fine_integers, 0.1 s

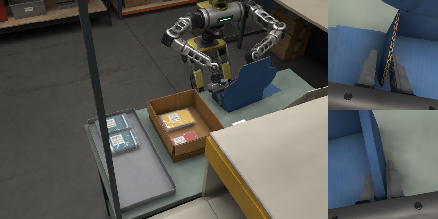R 552 -271 26, 47 4 -88, 8 -100 0, 10. L 555 -31 29, 50 0 -87, 0 -100 0, 20. Base. Camera 1684 -1149 1200, -68 31 -66, 42 91 0
55164,-27081,2586,-30237,-1251,-7665,959,55531,-3071,2908,-30338,38,-8122,1966,0,0,0

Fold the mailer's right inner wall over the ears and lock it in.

55292,-27228,1658,-30147,-1225,-8113,812,53496,-2936,6154,-30676,-259,-6879,1967,-7,3,-1
